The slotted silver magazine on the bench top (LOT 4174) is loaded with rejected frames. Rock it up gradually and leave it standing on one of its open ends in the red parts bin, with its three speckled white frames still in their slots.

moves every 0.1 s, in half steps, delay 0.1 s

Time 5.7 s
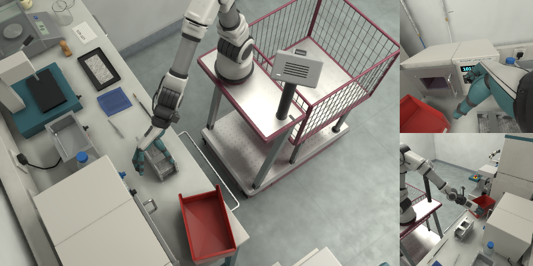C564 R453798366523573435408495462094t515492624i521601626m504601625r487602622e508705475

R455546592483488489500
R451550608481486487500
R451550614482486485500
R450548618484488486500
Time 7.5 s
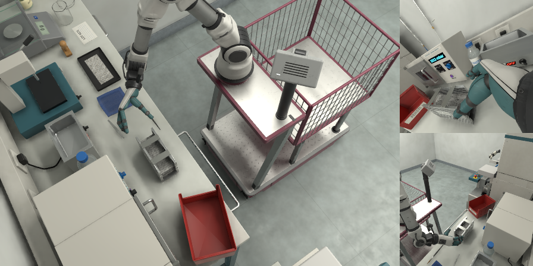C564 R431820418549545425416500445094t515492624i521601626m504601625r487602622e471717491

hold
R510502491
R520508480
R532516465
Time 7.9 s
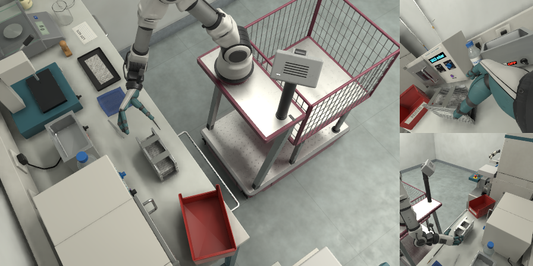C564 R432821417549545425416500445094t515492624i521601626m504601625r487602622e471717490

R538522456
R536524454
R532520461
R527518467
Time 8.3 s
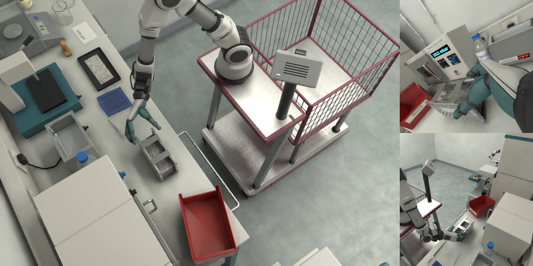C564 R439826408549545425416500445094t515492624i521601626m504601625r487602622e469719485

R521514473
R516508480
R511502489
R506500496i500499500
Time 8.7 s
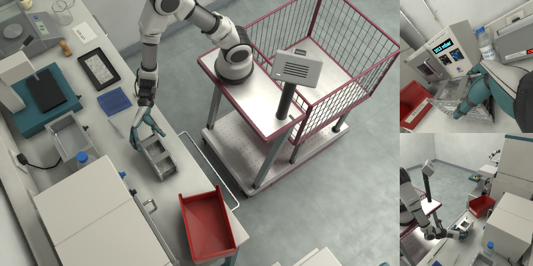C564 R442829403549545425416500445094t515492624i521602626m504601625r487602622e467721481

Rt500501500i500501499r500497500
Rt500506501i500499500m500498500r500496500
Rt500515503i499496501m500496500
Rt500525503i499489502m500492500
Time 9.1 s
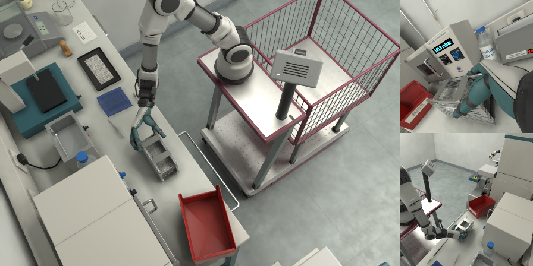C564 R442829403549545425416500445090t515495625i521600626m504600625r488599622e467721481

Rt500531502i499484503m500491501
Rt500528501i499483503m500494500
Rt500527500i499480503m500494500r500497500
hold
Ri499482503
Ri498483503
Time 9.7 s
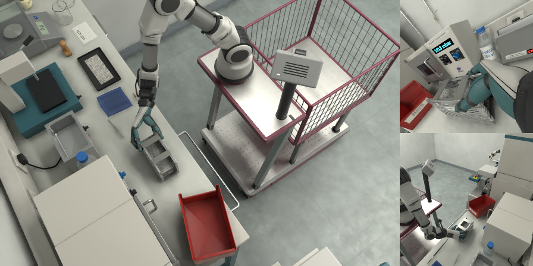C564 R442829403549545425416500446076t516504626i522598627m504593626r488595622e467721481

R503498499
R503494499i498481502
R503488499e508494495
R503480499
R503476499i500484502m501493500
R502476501
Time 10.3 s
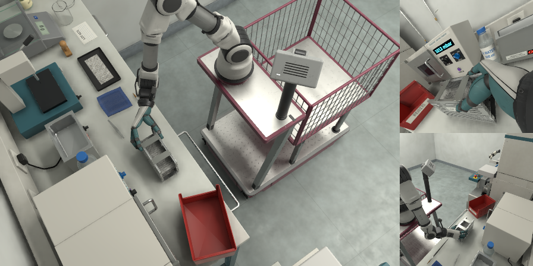C564 R443827402549545426416500445074t513505626i521595627m503593626r488595622e469719481

R502480501
Rt505523500
hold
R503496499498500499500t507523500i498484502
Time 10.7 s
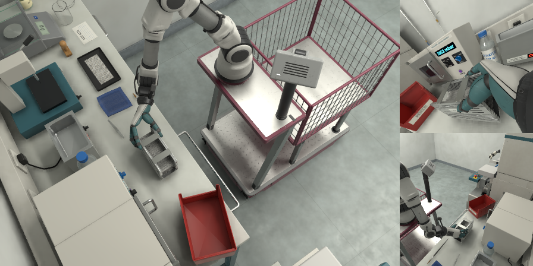C564 R442824403549546426416500445074t511505626i522595627m504593626r488595622e472717482

hold
R502496501498500499500
R502494501496500499500
R502490501493500495500
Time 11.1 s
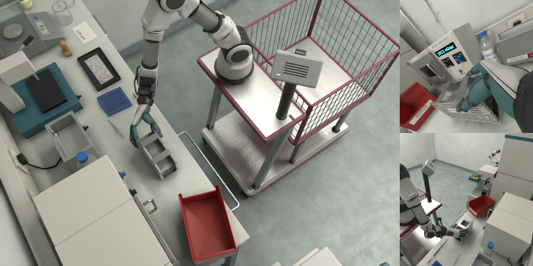C564 R442824402549545425416500445074t514505626i521596627m504593626r488595622e471718482

R502488501490500492500
R502488501489500494500
R502490501491500495500
R504492500493500495500
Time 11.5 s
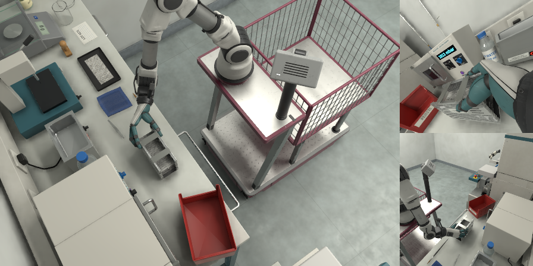C564 R442823403551539423416500445074t514505626i521596627m504593626r488595622e469719482

R503494499
hold
Rt506522500m500493500
hold
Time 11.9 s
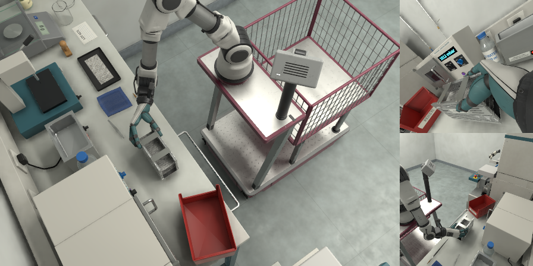C564 R442822402551536422416501445074t514505626i521596627m504593626r488595622e468719483

hold
R504496501
R503496503
hold
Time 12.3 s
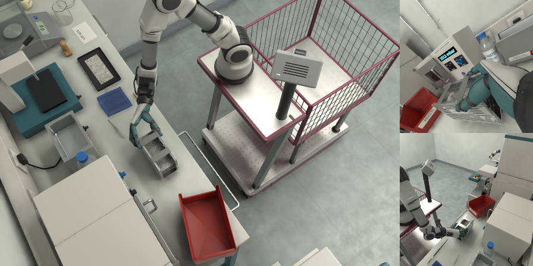C564 R443822402551536422416501445074t515505626i521596627m503593626r488595622e468719483

hold
hold
R503500499
R503504499
R503510499
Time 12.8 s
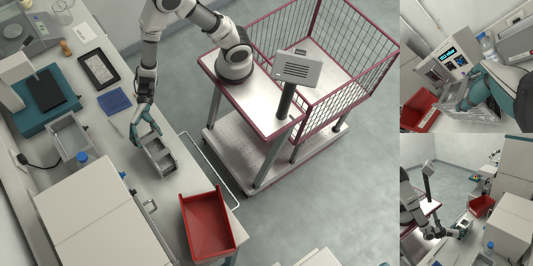C564 R442822403551536422416500445074t515505626i521596627m503593626r488595622e468720483

R502516501
R502518501
R502516501t503522500i499484502m501494500
R503510499
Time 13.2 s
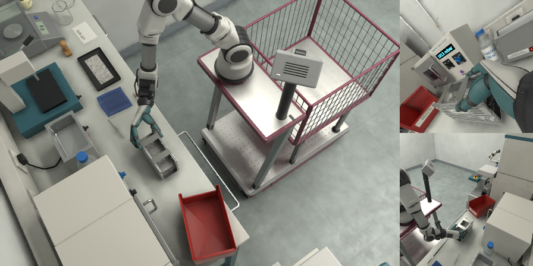C564 R442826403551535422416501445074t515505626i521596627m503593626r488595622e464722482

R504506500t502517500i499488502m501495500
R504502500t501506500i500496501m500498500
Rt500499500i500501500m499501500r500501500
Rt500497501i500501500m499503500r500504500
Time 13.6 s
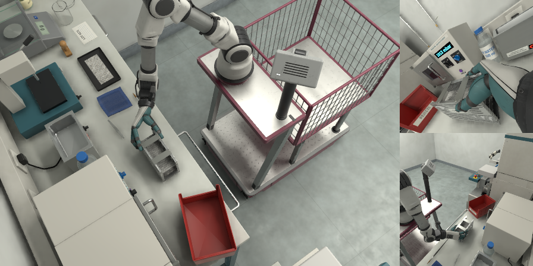C564 R443828403551535422416500445077t515504626i521598627m504593626r488595622e462724481

Rt500497501i499501500m500504500r500505500
hold
Rm500502500
Rt500504501
R503498499502500501500t499504501
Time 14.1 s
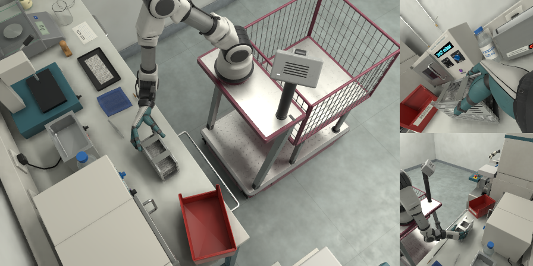C564 R443828403551535422416500445086t516498626i521601626m503597626r487600622e462724481

R503498499505500504500
R503496499509498505500i499498501
R504496495515498510500t499505501
R507494494522498515500i499496501
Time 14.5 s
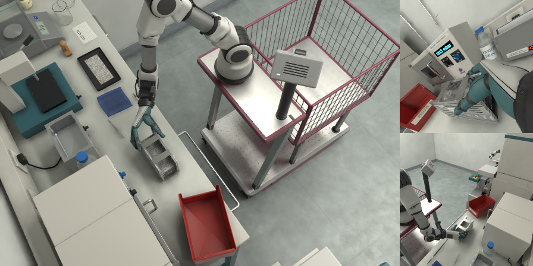C564 R443828403551539423417500445086t515499626i521602626m503597626r487600622e464722481

R512494492523498517500t500505501
R512496492523498517500i500496501
R511498493519498513500t501506501
R510496495512500509500
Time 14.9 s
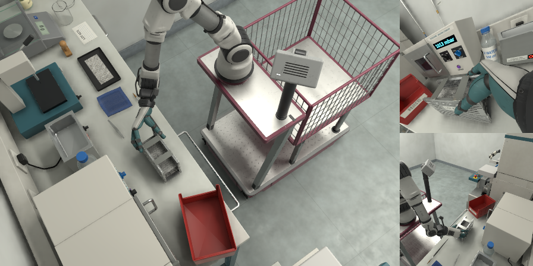C564 R444829402546557432417500444085t514499626i520600626m503597626r487600622e474716480

R507498498507500505500i500496501
hold
Rt500505501
Rt500505501
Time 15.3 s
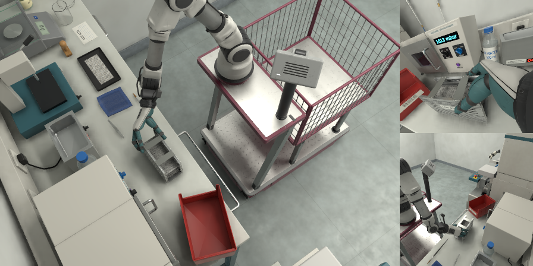C564 R444829401544563436417500443084t515500626i521599626m503597626r487600622e478714479

Rt500501500i500498500m500507500r500507500
Rt501497500i500501500m501509500r500506500
Rt501494498i500503499r500505500
Rt501492498i500505498m501503499
Rt500492498i500506498
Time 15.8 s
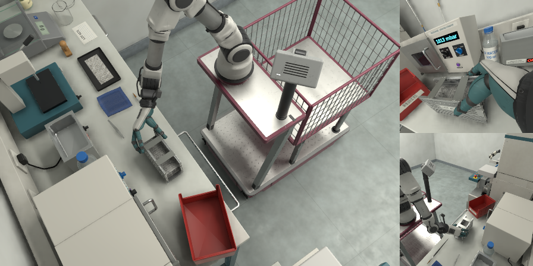C564 R445829401544563436418500443092t515496625i521599626m504605626r487606622e478714479

Ri500507497
hold
Ri500504499
hold
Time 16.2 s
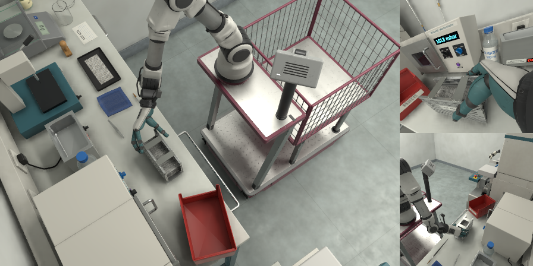C564 R445829401544563436418500443096t516488623i521603625m504606625r487607622e478714479

hold
R503496499
R505496498
R508494495500498500500
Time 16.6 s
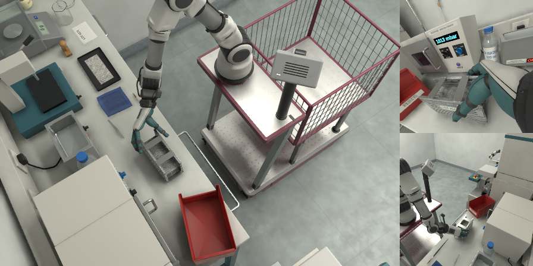C564 R445829401544563436418500443096t515488623i521606624m504606625r487607622e478714479

R512496492500496500500
R513498488500494500500
R512500490
R508502495500498500500
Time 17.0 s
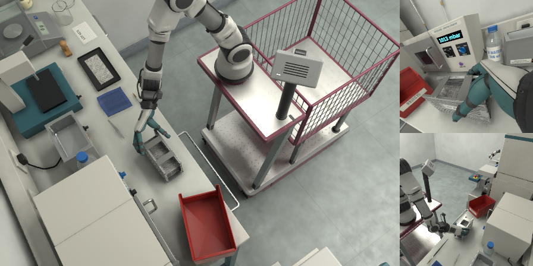C564 R447829399546563437419500441096t515488623i521606624m504606625r487607622e478715479

R505500498
hold
hold
Rt500504501i500492501m500495500
Ri500491501
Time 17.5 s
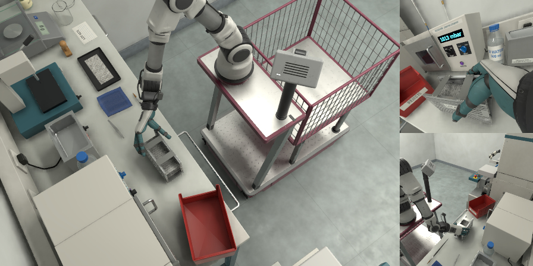C564 R447829399547563437420500440096t515488623i521606624m504606625r487607622e477715478

Rt499507501i500492501m500495500
Rt499507500i500494500m500495500
Ri500494500m500495500
Rt500505500m500495500
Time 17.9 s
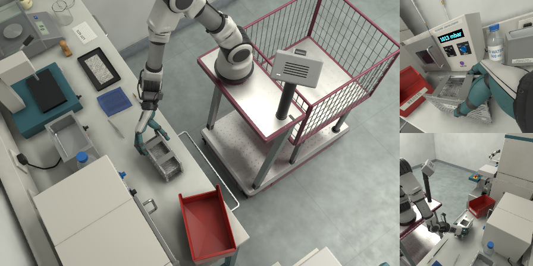C564 R447829399547563437420500440085t515497624i521594625m504599625r487607622e477715478

Rt500506500i500501500m500495500
Rt500507500i500502500m500495500
Rt500506500m500495500
Rt500501500m500495500
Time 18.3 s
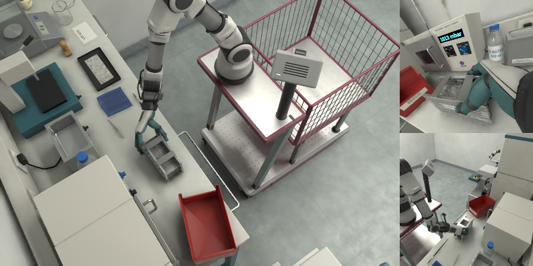C564 R447829399547563437420500440076t515503624i521594625m504593625r487607622e477715478

Rt500507500i500496500m500498500
Rt501520500i500489501m500495500r500498501
Rt502532497i500483500m500492499r500496501
Rt502534496i500482500m500490499r500496501
Rt502534495i499481500m500488499
Ri499480500m500487499
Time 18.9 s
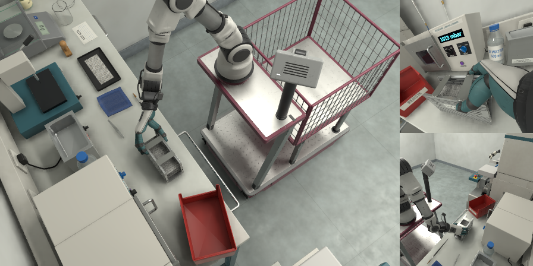C564 R447829399547563437420500440071t515506624i521592625m504592625r487603623e477715478

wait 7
R503494499
R503488499
R503482499
R502478501
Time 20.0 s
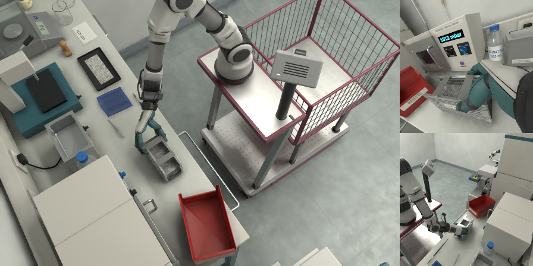C564 R447829399547563437420500441071t515506624i520592625m504593625r487603623e478714478

R502476501
R502480501
R502486501
hold
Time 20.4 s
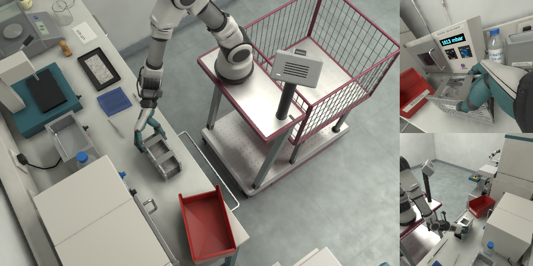C564 R447825399546563438420500441071t514506624i520592625m504593625r487603623e481713480

hold
hold
R502484501
R502470501498498499500
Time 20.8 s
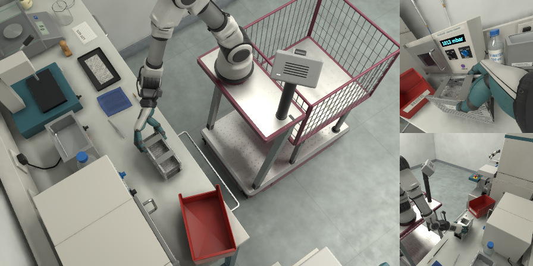C564 R447824399547563438420500441071t514506624i520592625m503593625r487603623e481712480

R499450502497500497500
R497432503496500494500
R496410505496500494500
R500402500496500494500
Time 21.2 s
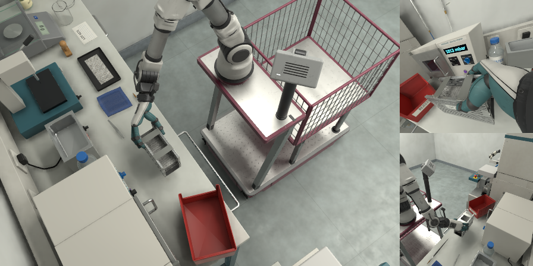C564 R446813400549560437420502440071t514506624i520592625m503593625r487603623e488709484

R519410477495504496500
R540430451495508496500
R554450430497512497500
R558468424497512497500
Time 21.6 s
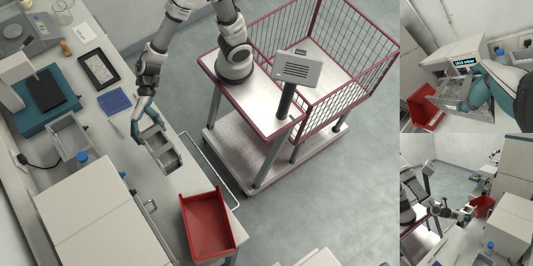C564 R451795392548557433418502443071t514506624i520592625m503593625r487603623e502704488

R564478419498514499500
R565484417498514499500
R567486418498514499500
R564490419498514499500
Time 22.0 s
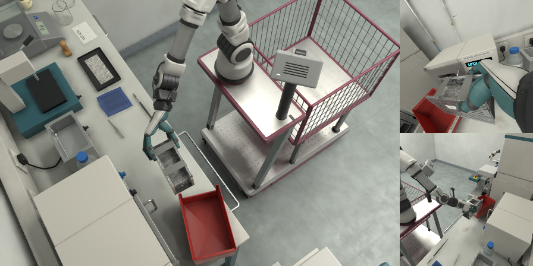C564 R464792374541556428412503452071t514506624i520592625m503593625r487603623e509703485

R564494419498512499500
R565496417498514499500
R564496419500514500500t505533495r499500500
R567494418500514500500
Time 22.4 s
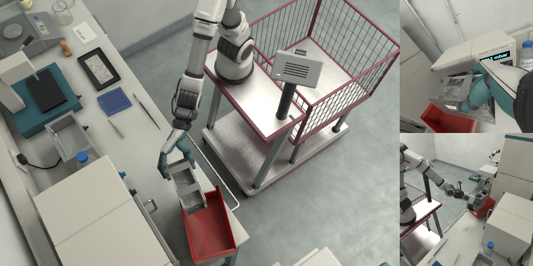C564 R478791356534556424408503461071t514506624i520592625m503593625r487603623e511704478

R563496421498514499500
R562496425497514501500
R548494439499512502500
R542494451500508500500e539514459
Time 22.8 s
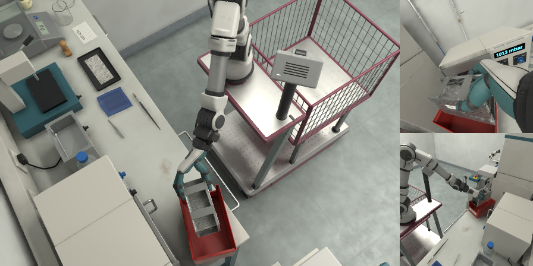C564 R491791339526556422405503470071t515506625i520592625m503592625r486603623e519706465

R530494466498506499500
R518494479498504499500
R507496492t502533495r501498500
hold
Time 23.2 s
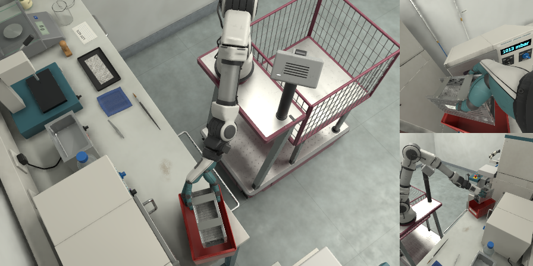C564 R496791332523556421404503474071t515506625i520592625m503592625r486603623e525709458

hold
hold
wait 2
R499494504
hold
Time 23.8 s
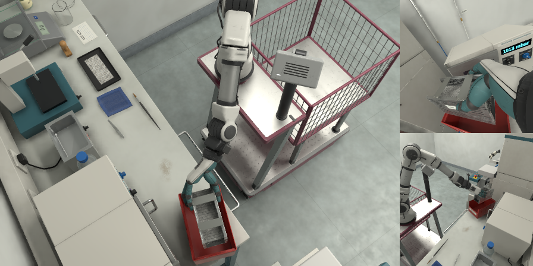C564 R496791332523556421404503474071t514506624i520592625m503593625r487601623e525709458

hold
hold
R503508503
R504526501498500499500
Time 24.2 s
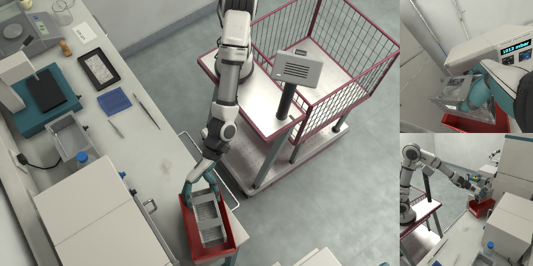C564 R495791332523556421404503474071t514506624i520592625m503593625r487601623e525709458

R502550501496500500500t504533495m501487499r499499500
R502572501494500500500
R503578499500500500500
R505574498508500501500
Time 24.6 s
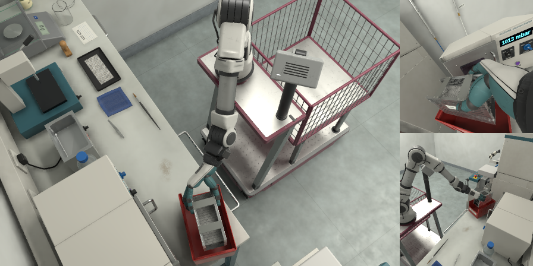C564 R496805331523554419404502474071t515506624i520592625m504593625r486601623e521712451

R506554496514498503500
R503536497518500504500
R501520498519500505500
R501508496519500505500
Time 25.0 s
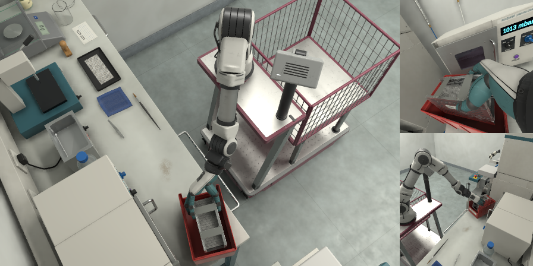C564 R496817331522564426404503474071t515506624i520592625m504593625r486600623e522716443

R501500498519500505500
R503496497519500505500
R503494497516500504500
R505490498511500504500
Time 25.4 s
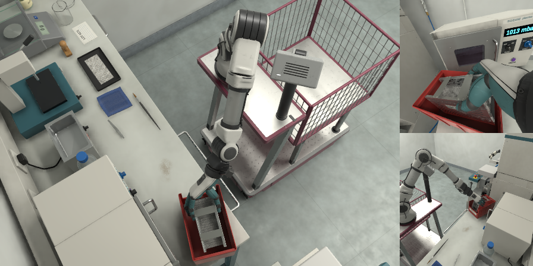C564 R496819330520575437404504474071t515506625i520592625m504593625r486600623e532718441

R501488496511500504500i500480500r501498500e536508494
R504488495515500506500
R502486494518502504500
R501484496519502505500
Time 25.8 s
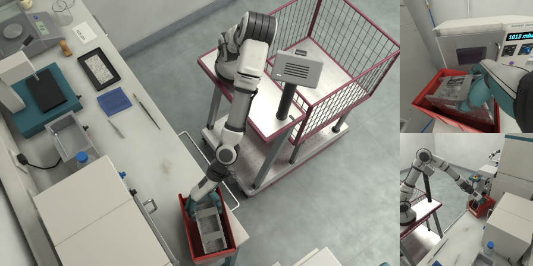C564 R497817329517582445403503475071t515506625i521592625m504593625r487599623e537719440

R504484495519500505500
R505484493519498505500
R503482493519498505500
R505480493519498505500
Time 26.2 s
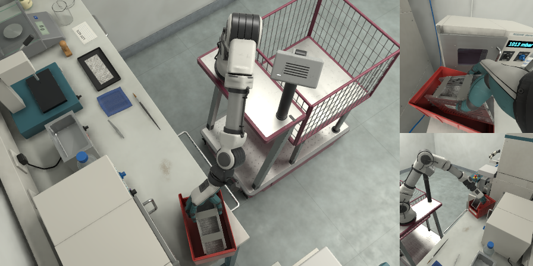C564 R497815327514590458403503475071t515506625i521592625m504593625r487599623e527719439

R505478493519500505500
R503478491519500505500
R503476491519500505500
R506476489518500504500
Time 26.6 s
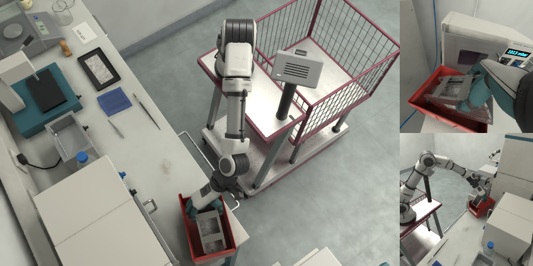C564 R497812326510596472403504476071t516506625i521592625m504592625r487599623e524721437

R504478489518500504500
R504480489519500505500
R504480489519500505500
R505480487519500505500
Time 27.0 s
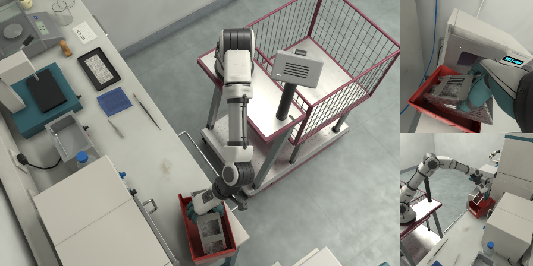C564 R498808324507599487403504477071t516506625i521592625m504592625r487599623e523725431

R505480487519500505500t501533495i500480500r500499500
R507480488519500505500
R503482491518500504500
R503484493519500505500
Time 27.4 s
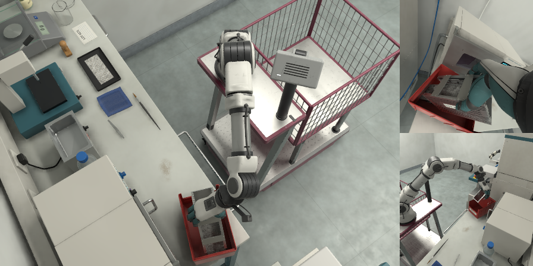C564 R499805321504600501403504477071t516506625i521592625m504592625r487598623e523731424

R503484493519498505500
R502482494519498505500
R501482496519500505500
R502486501519498505500
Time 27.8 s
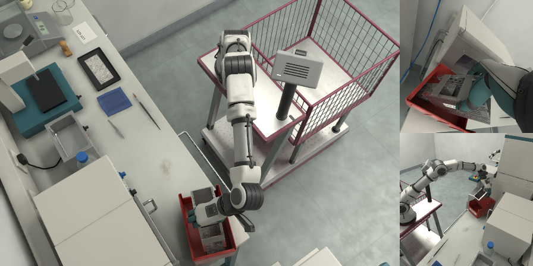C564 R499802320500599516403504477071t516506625i522592625m505593625r487598623e524739417

R500488506519496505500
R497486509519494505500
R497488509519492507500
R499490508517492506500
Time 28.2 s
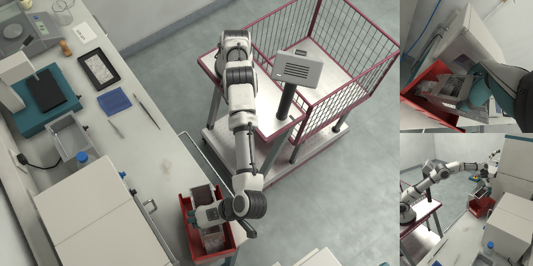C564 R498800321496595530403504474071t516506625i522592625m505593625r487598623e525746412

R500490506517492506500
R498492506517490506500t500533495m501487499r500499500
R500492506517488506500
R502492507515488506500r501498500
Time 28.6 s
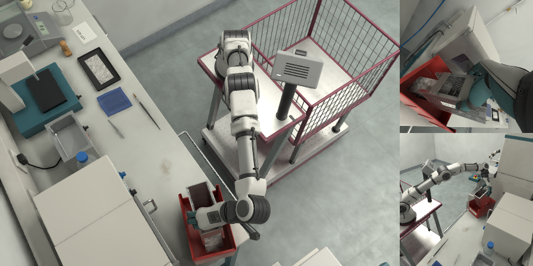C564 R497799322489591541405503468071t516506625i522592625m505593625r487598623e526751409

R502494505513490505500
R502494505511492504500
R503496503507494503500r500498500
R501496503503496503500
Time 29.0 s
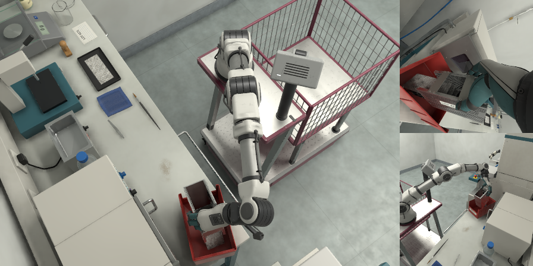C564 R498798323483586548408503461071t516506625i522592625m506593626r488596622e527753407

hold
R500496504502500501500r500498500
hold
hold
